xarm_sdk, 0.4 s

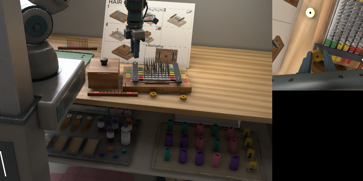R 512 -246 98, 0 -1 -100, -86 -50 0, 26. Base. Camera -883 -466 716, 86 13 -49, 16 -99 2
arm.set_servo_cartesian([512.1, -246.0, 98.5, 180.0, -0.3, -59.8])
arm.set_gripper_position(199)
base.move(0.0, 0.0, 0.0)

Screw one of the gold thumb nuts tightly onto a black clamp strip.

arm.set_servo_cartesian([510.9, -247.0, 98.0, 180.0, -0.3, -57.3])
arm.set_gripper_position(1)
